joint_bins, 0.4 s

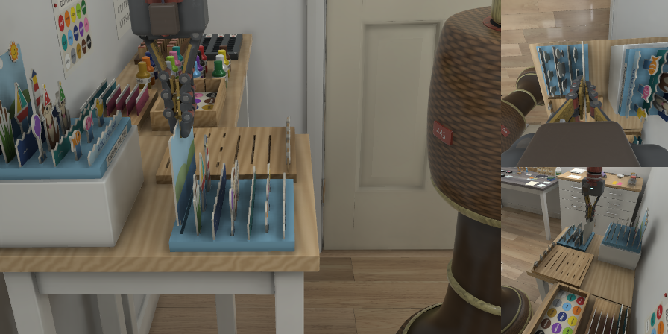R joints -12 33 23 72 0 52 -59, 701 148 953, -1 0 -100, 95 -32 -1, 1. Torso joints 250. Camera 808 943 1261, -22 -87 -43, -96 26 -4

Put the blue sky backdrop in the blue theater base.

128 129 128 128 128 128 128 0 128
